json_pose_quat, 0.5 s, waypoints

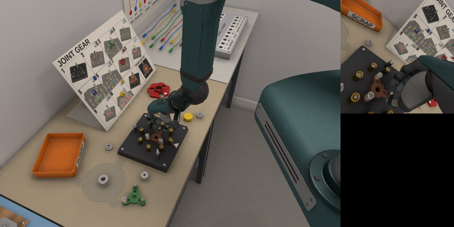R 399 346 79, 3 -3 -100, 68 73 0, 19, tips 15 30 124, 24 64 126, 6 64 125. Base. Camera -177 401 733, 69 -11 -72, -15 -99 1
{"arm": {"position": [0.399, 0.346, 0.079], "rotation": [0.018, 0.366, 0.931, -0.007], "gripper": 0.019, "thumb": [0.015, 0.030, 0.124], "index": [0.024, 0.064, 0.126], "middle": [0.006, 0.064, 0.125]}, "base": [0.000, 0.000, 0.000]}

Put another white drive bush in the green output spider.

{"arm": {"position": [0.362, 0.347, 0.056], "rotation": [0.001, 0.366, 0.931, 0.002], "gripper": 0.020, "middle": [0.007, 0.064, 0.126]}, "base": [0.000, 0.000, 0.001]}
